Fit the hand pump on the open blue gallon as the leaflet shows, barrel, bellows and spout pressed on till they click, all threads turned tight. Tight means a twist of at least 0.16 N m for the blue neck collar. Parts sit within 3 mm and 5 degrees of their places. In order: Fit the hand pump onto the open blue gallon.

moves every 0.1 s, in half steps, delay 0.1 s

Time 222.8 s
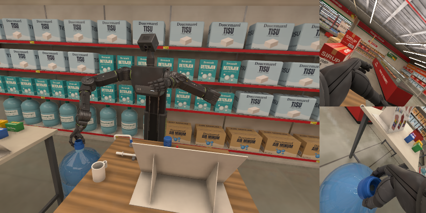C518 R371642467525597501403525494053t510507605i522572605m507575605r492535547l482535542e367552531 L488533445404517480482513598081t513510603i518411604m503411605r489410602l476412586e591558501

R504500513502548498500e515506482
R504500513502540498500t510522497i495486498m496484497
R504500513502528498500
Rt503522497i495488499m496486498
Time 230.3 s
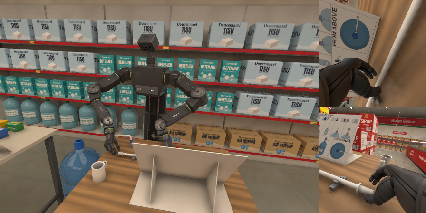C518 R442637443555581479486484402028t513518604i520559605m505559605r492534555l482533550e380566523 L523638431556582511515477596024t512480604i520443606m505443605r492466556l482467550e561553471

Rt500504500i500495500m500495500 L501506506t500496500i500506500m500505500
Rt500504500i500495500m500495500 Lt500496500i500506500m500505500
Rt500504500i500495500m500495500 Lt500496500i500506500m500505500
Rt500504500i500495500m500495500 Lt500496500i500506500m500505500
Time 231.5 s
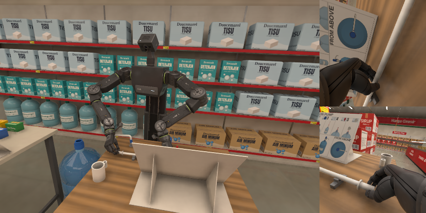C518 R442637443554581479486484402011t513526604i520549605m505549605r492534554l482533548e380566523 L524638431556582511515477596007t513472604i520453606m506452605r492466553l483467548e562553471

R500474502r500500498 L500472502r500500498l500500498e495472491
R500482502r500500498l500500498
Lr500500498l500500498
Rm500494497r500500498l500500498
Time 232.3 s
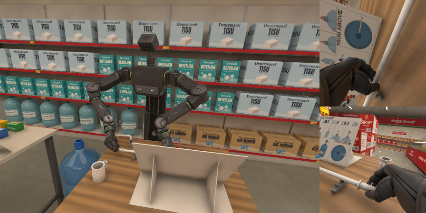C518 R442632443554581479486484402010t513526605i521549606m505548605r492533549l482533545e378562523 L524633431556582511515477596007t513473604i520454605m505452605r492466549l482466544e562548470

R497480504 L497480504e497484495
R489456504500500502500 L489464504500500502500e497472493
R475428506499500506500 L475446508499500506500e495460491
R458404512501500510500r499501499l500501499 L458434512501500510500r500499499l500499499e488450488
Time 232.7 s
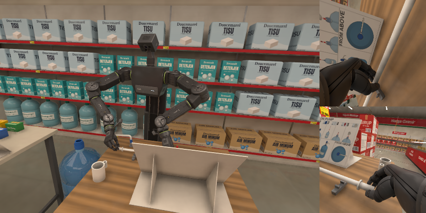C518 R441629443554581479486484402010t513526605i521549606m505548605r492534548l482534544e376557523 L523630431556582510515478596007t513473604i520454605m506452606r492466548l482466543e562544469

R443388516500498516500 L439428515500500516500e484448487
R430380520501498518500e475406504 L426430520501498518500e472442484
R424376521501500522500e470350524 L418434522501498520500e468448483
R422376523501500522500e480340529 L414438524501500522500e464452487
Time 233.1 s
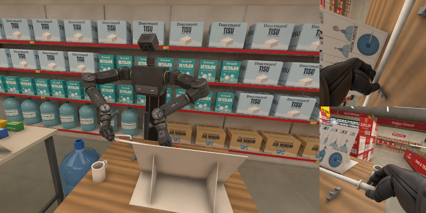C518 R432612445547586479487483402010t513526605i521549606m505548605r491535547l482535543e369538526 L513619433549587511516479596007t513473604i520454605m506452606r492465547l482465542e559535467

R418374522500498524500e489342537 L410444523500500524500e460456486
R418376522502498527500e490362551 L405448525500500526500e458464486
R418378524502498527500e493378560 L399452526500498526500e455472487
R418378524502498529500e501384565 L395456527500498528500e447468486
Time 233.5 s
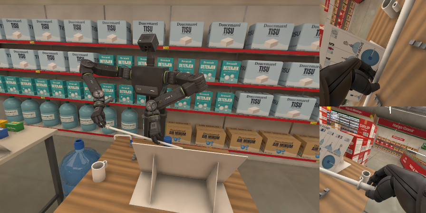C518 R420594448537590479490481402010t513526605i521549606m505548605r491535547l482535543e367520531 L500611437538592511519481596007t513473604i520454605m506452606r492465547l482465542e554530466

R418378524502498531500e511386566 L393460529502498531500e445472488
R420378525501498533500e516394567 L391460528501498533500e447478488
R424376523501498533500e514412571 L389460528501498533500
R428374524501498535500e506436572 L386460530501498535500
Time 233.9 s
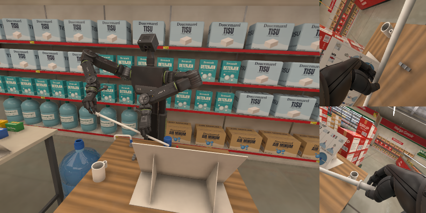C518 R406575452522595479493480402010t513526605i521549606m505548605r491535547l482535543e367502542 L482605441523597511520484597007t513473604i520454605m506452606r492465547l482465542e546526464

R430372524501498535500e496462572 L384462532501498536500t502487496i499506498r500499500
R433372527503496537500e484488566 L380462533500498538500
R435372527502496539500e477508557 L376460532500498538500
R440372526502496541500e477518545 L374460532500498540500
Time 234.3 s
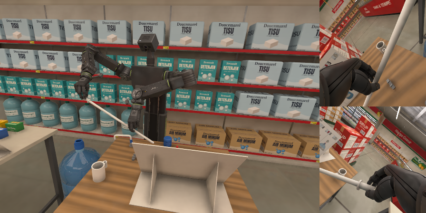C518 R394555455504598479498479402010t513526605i521549606m505548605r491535547l482535543e366494554 L463599445504599512522487597007t513473604i521453606m506452606r492464547l482465542e538525462

R444374526504496541500e482522530 L372460534502496543500
R450376525504496543500e487516518 L369462535502496543500
R456380524504496543500t502513496i498493497r500501500e499500510 L369462535502496545500
R462386523504494545500e509482507 L369466535502496545500e431542502
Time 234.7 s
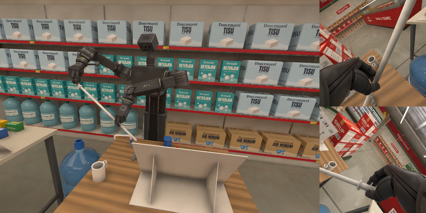C518 R383535459483597480504481402010t512526605i521549606m505548605r491535547l482535543e363497561 L441593450482598513522492597007t513473604i521454606m506452606r492464547l482465542e527527461

R469392522504494545500e517468507 L369468535501494547500e428548506
R474400523503494547500e518470503 L369470537503494547500e426550509
R479408521503494547500e514478498 L369472537503494547500e421548515
R483426520503496547500 L369484537503494547500e420552521
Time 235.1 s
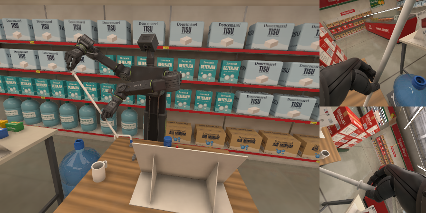C518 R376516463458589481513485402010t512526605i520548605m505548605r491536547l482535543e365493563 L416587457456589513521496598007t513473604i521454606m506452606r492464547l482465542e513535463

R487450518503496547500 L371498536503494547500e415562528
R493480517506494545500 L376522534503494547500e416578536
R498512516506494545500 L380544535504494545500
R500532516506494543500 L386558534504494545500e422624563
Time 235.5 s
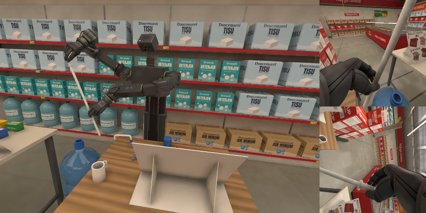C518 R373508465440578481518490402010t512526605i520548605m505548605r491536547l482535543e366492563 L396587461438577513519498598007t513473604i521454606m506452606r492464547l482465542e502542466

R500542514504494541500 L392560533504494543500e428634578
R502538512505496533500 L409550527503494535500e438614580
R503528510504496525500 L432534520502494527500e450574565
R503516507502498516500 L460518514501496518500
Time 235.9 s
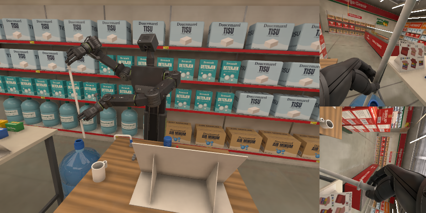C518 R372513467425563481523497403010t512526605i520548605m505548605r491536547l482535543e365492565 L377595466422561513516499599007t513473604i521454606m506452606r492464547l482465542e490561477

R503506505 L481508507
hold
hold
hold
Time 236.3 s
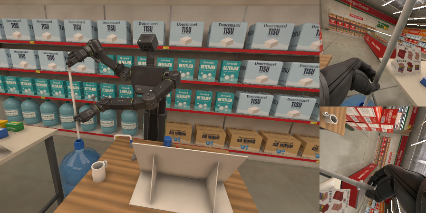C518 R371515468421558480524500403010t512526605i520548605m505548605r491536547l482535543e365492565 L371598468417555513515500599007t513473604i521454606m506452606r492464547l482465542e486566482

Lt503487496i498506498m499506497
hold
hold
R506498503 L506498501
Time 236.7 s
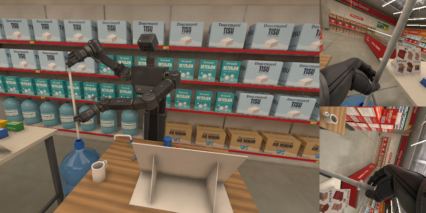C518 R371515468421558480524500403010t513526605i520548605m505548605r491536547l482535543e365492565 L371598468417554512515500599007t513473605i520454606m505452605r492464547l482465542e486566482

R508498501 L508498499
hold
hold
hold
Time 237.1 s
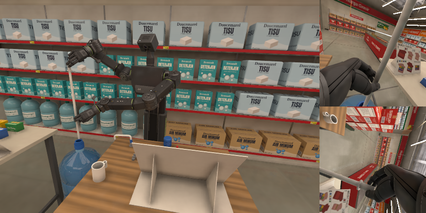C518 R372515468421558480524500403010t513526605i520548605m505548605r491536547l482535543e365492564 L372598468417554512515500599007t513473605i520454606m505452605r492464547l482465542e487566482

R504498503
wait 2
R504506503 L502504500
R502514502 L500514500
R502522502 L500522500
R502526502 L500526502
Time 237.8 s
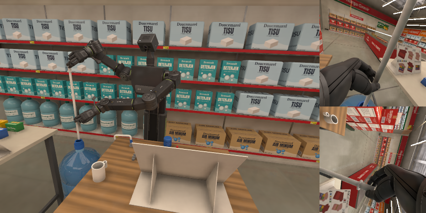C518 R372517468421557480524500403010t513526605i520548605m505548605r491536547l482535543e365493564 L372599467417554512515500599007t513473605i520454606m505452605r492464547l482465542e486567482

R502526502 L502526500
R504526503 L502526502t501487496m500505498
R504526503 L504526501
R504526501 L504526501
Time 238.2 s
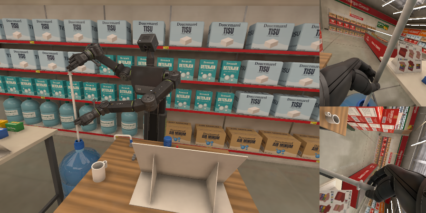C518 R372522468421557480524500403010t513526605i520549605m505548605r491536547l482535543e364495564 L371604467417554512515500599007t513473604i520454606m505452605r492464547l482465542e486570485

R504526501 L504524501
R504522503 L504522503
R504516503 L504516503
hold
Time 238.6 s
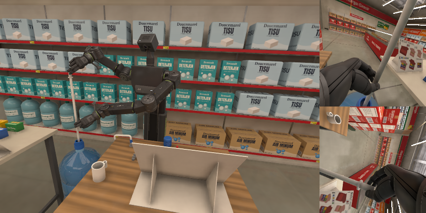C518 R372526468421558480524500403010t513526605i520549605m505548605r491536547l482535543e363496563 L372608467417554512515500599007t513473604i520453606m505452605r492464547l482465542e486572486

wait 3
Lt501493498i499503499m500503499
L504498501t500499500i500501500m500501500
L506498501t500501500i500499500m500499500
R502500502 L508496499t500502500i500499500m500498500
R504512503 L520494499t500502500i500498500m500498500e514496486
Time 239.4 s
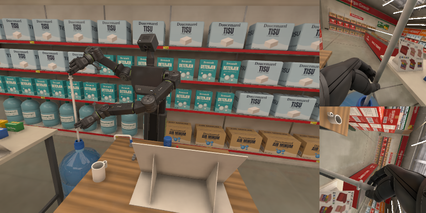C518 R372526468421558480524500403010t513526605i520549605m505548605r491536547l482535543e363497563 L372609467417554512515500599010t513474605i520452606m506451606r492464547l482465542e486572486

R504532501 L537492497t500503500i500498500m500497500e530498476
R504566501 L557488494498496502500t500507500i500489499m500492500r500500501l500501501e549504467
R504596501 L574484493498490502500t500512500i499484499m500487500r500500503l500502504e566512465
R504620501 L598478490495480503500t500515500i499482499m500484499r500501503l500501503e582520465
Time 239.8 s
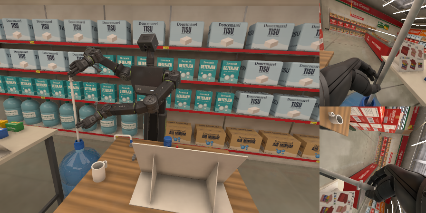C518 R372531468421558481524500403010t513526605i520549605m505548605r491536547l482535543e362498563 L376608467417554512514500599017t513477605i520448606m506447606r492464547l482465542e490572483

R504632503 L619470489493470505500t500517500i500483500m500483500r500502505l501501505e593524469
R506638503e481564465 L635466489491462507500i500488500m500487500r500501503l500500503e601528474
R506638503e481572461 L645466491491460509500t500506500m500492500r500500503e602540491
R504640503e481584463 L647470491489458506500r500500502l500500501e605562515
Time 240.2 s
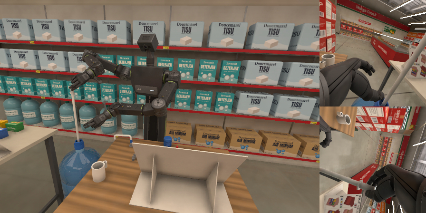C518 R372551468420557481523500403010t513526605i520549605m505548605r491536547l482535543e360505558 L393604464415553498500504600055t513495605i520427606m506427606r492466552l482467548e504575478

R504640503 L649472493489458506500l500500501e603580541
R504640503e489584462 L649476493489456506500r500501502l501501502e600590565
R504640503e495586463 L650480494489456506500l500500501e596596589
R504640503e497594465 L650482494487456504500l501501501e590602620
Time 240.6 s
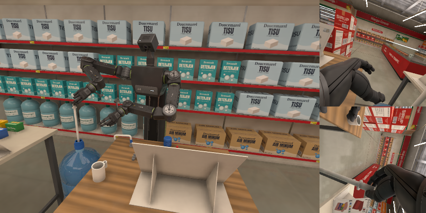C518 R372574468420557481523500403010t513526605i520549605m505548605r491536547l482535543e357518552 L416599463416550477478509597060t513497605i520424605m506424606r492466554l482467549e521586482

R504640503e503594468 L652484494488454502500e581598639
R504640503e506598471 L653484492486454502500e574582646
R504640503e512596473 L655484492486454502500e567562639
R504640503 L652484494486454500500e561546634
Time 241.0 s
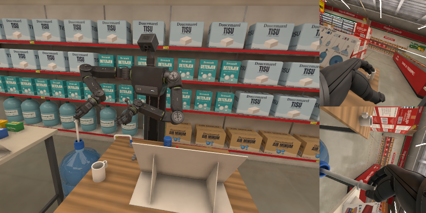C518 R372597468420558481523500403010t513526605i520549605m505548605r491536547l482535543e357533547 L440596461423546455456513589060t513497605i520424605m506424606r492466555l482468550e535601501

R504636503 L652484494486454500500e554534631
R504622503e523582479 L650484494486454500500e543524634
R504604503e522574487 L650484494486454498500e533516636
R502576502e517558492 L648484495486454498500e522508637
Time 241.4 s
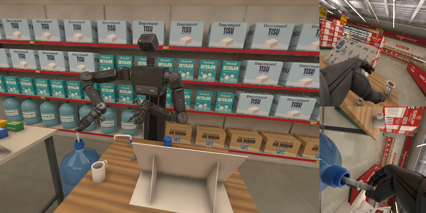C518 R372621468420557481523500403010t513526605i520549605m505548605r491536547l482535543e361550542 L467593459438541433434519573060t513497605i520424605m506424606r492466555l483468550e547608527

R502554502 L648484495486454496500e508502637
R502538500 L650486496486454496500e497496633
R502530500 L650486494487454494500e496490613
R502518500 L650486494489454492500
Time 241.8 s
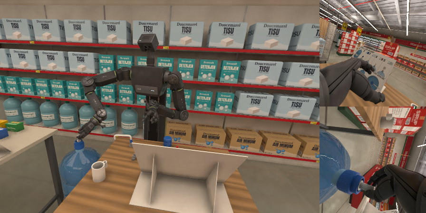C518 R372631468421558480524500403010t513526605i520549605m505548605r491536547l482535543e363555541 L491590457456537418420525554060t513497605i520424605m506424606r492466555l483468550e549608548

R502510502 L649484493489454492500e509484560
L649484493489454492500e509486548
L649484493489454492500e502488541
L649484493489454492500e506492527
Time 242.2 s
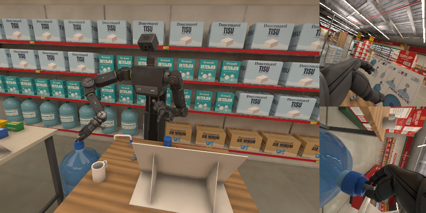C518 R372633468421558480524500403010t513526605i520549605m505548605r491536547l482535543e363556540 L512587456475534409411530535060t513497605i520424605m506424606r492466555l483468550e551606555

L647484493491454493500e510492514
R502498500 L647484493491454491500e516494502
L647484493491454491500e510496497
L649484493493454491500e501502494
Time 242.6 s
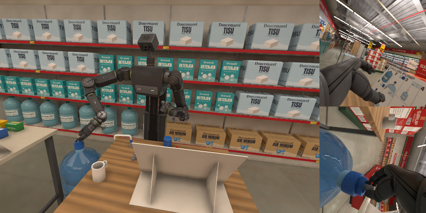C518 R372633468421558480524500403010t513526605i520549605m505548605r491536547l482535543e363556540 L539584454502529404407536508060t513497605i520424605m506424606r492466555l483468550e554604559

L647482491493454491500e488508488
L647482491494454489500e489510480
L647484491494454489500e498510469
L649484491496456489500e504508460
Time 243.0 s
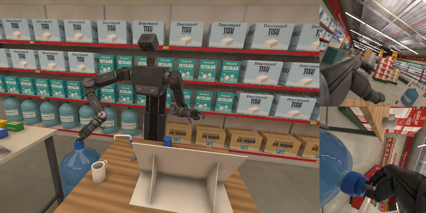C518 R373632468421558480524500403010t513526605i520549605m505548605r491536547l482535543e363556540 L560582452523525406409540488060t513497605i520424605m506424606r492466555l483468550e553604557

L649484491496456489500e497512451
L647484493496456489500e490514444
L638486494497458490500
Rt500513496i499494498m500495498 L614488494499464492500e490510442
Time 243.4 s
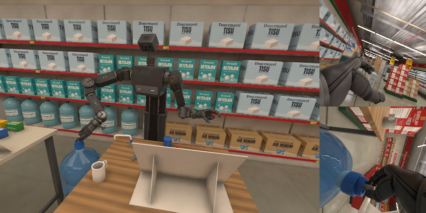C518 R373632468421558480524500403010t513526605i520548605m505548605r491536547l482535543e363556540 L584579450546520413417545466060t513497605i520424605m506424606r492466555l483468550e554606551

L585490496499472494500e481510451
L551494499e479510467
L526498502
hold
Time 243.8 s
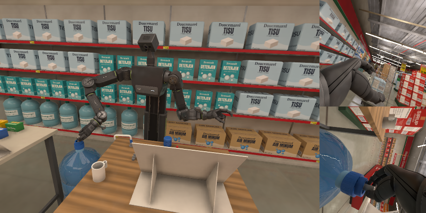C518 R373632468421558480524500403010t512526604i520549605m505548605r491536547l482535543e363556540 L600577449560517422426547453060t513497605i520424605m506424606r492466555l483468550e552607543

hold
hold
hold
hold
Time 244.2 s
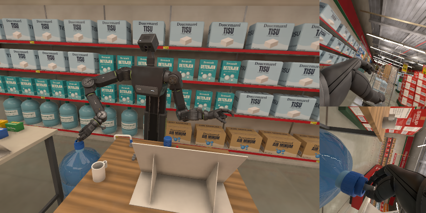C518 R373632468421558480524500403010t512526604i520549605m505548605r491536547l482535543e363556540 L601577449561517423426548452060t513497605i520424605m506424606r492466555l483468550e551608542

hold
R498500502 L500502502
hold
hold
Rt502513496 L500500502
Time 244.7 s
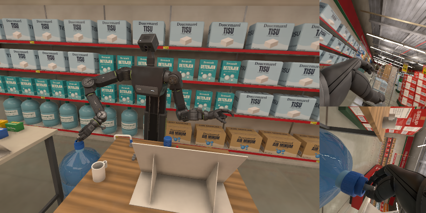C518 R372633468421558480524500403010t512526604i520549605m505548605r491536547l482535543e363556541 L601577449561517423426548452060t513497605i520424605m506424606r492466555l483468550e551608542

hold
hold
R500498502t501507498i499497499m500497499
R500496502t499500500i500499500m500499500
R500492502t500499500i500501500m500501500 L500498502
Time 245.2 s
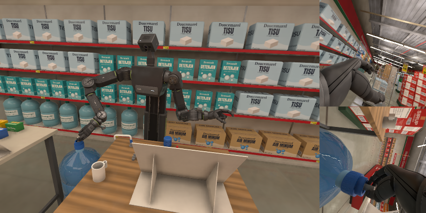C518 R372633468421558480524500403011t512525605i520549605m505549606r491536547l482535543e363556541 L601577449561517423426548452060t513497605i520424605m506424606r492466555l483468550e551608542

R500486502t500499500i500502500m500502500
R500470502t500498500i500502500m500503500
R500452502t500498500i500503500m500503500
R502430502t500492500i500509500m500510500r500500502l500499502
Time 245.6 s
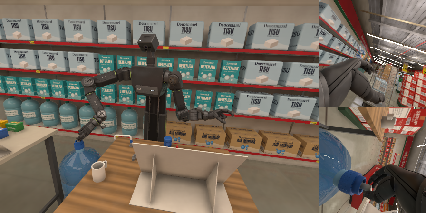C518 R372630468421558480524500403015t512523605i520551605m505551606r491536547l482535543e363555541 L601577449561517423426548452060t513497605i520424605m506424606r492466555l483468550e551608542

R502416500t500488500i500514500m500514500r500499503l501498503e481454517
R502422502t500491500l500499503
R500440500r500499505
R500464502r500499504l500500501
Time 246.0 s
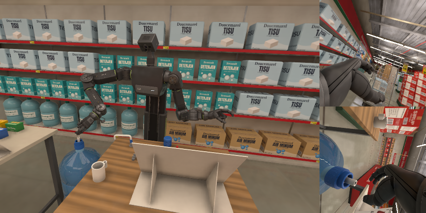C518 R372618468421558480524500403039t512513605i520564606m505565606r491535550l482534546e360549544 L601577449561517423426548452060t513497605i520424605m506424606r492466555l483468550e551608542

Rr500500503l500500501
Rr500500502l500500501
R500496502r500500502l500500501
Rl500500501
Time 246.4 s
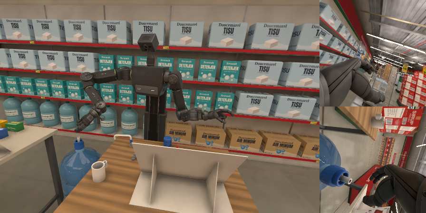C518 R372615468421558480524500403041t512512605i520566606m505566606r492534554l481534547e359547545 L601577449561517423426548452060t513497605i520424605m506424606r492466555l483468550e551608542

Rl500500501
Rl500500501 B499504500
Rl501500501 B497516500
Rl501499502 B494531500
R512494500502500502500 B491543500
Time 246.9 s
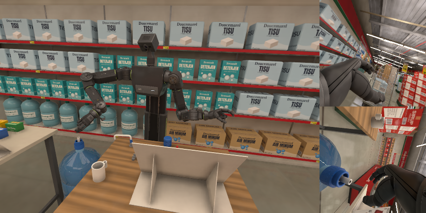C518 R374615468421558480524499403041t512512605i520566606m505566606r492534555l481534548e361547545 L602576449562516423427548452060t513497605i520424605m506424606r492466555l483468550e553608542

B491547500
B492542500
B494529500
B498514500
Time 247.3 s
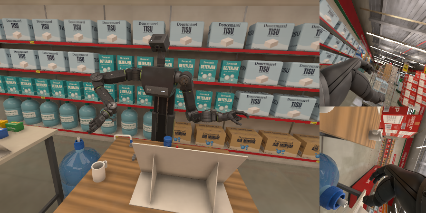C518 R397614464420557481524501403041t512512605i520566606m505566606r492534555l482533550e383546542 L626578446561517423426547452060t513497605i520424605m506424606r492466555l483468550e575608539

B504510500
B511519500
B518533500
B523544500
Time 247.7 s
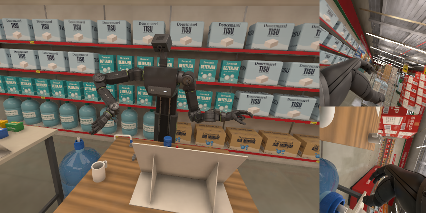C518 R399615461421558481524500403041t512512605i520566606m505566606r492534555l482533550e390546535 L627575442562516423427548452060t513497605i520424605m506424606r492466555l483468550e581608532

B525547500
B523544500
B518535500
B511521500
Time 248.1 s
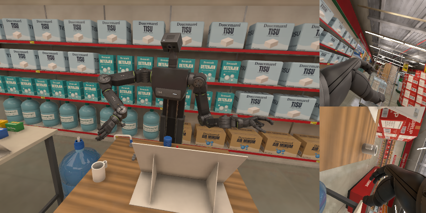C518 R416614444420557481524501403041t512512605i520566606m505566606r492534555l482533550e401546522 L645578425561518423426547452060t513497605i520424605m506424606r492466555l483468550e593608519

R492500511498500500500
hold
hold
hold
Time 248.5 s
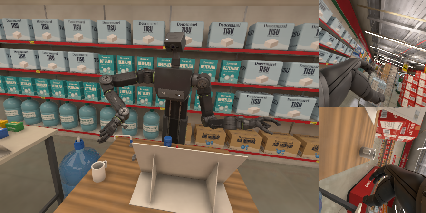C518 R418615441420557481524500403041t512512605i520566606m505566606r492534555l482533550e405546519 L647577423561517423426548452060t513497605i520424605m506424606r492466555l483468550e597608515

hold
hold
hold
hold
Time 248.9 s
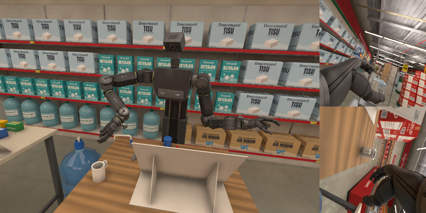C518 R419615440420557481524500403041t512512605i520566606m505566606r492534555l482533550e405547518 L647577422561517423426548452060t513497605i520424605m506424606r492466555l483468550e597608515

hold
hold
R500498500
hold
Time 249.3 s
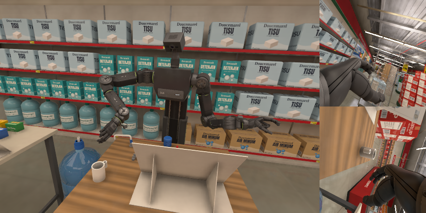C518 R419615441420557481524500403041t512512605i520566606m505566606r492534555l482533550e405547518 L647577422561517423426548452060t513497605i520424605m506424606r492466555l483468550e597608515

hold
R508496501506498501500
R518492503514494502500
R538484500528484504500
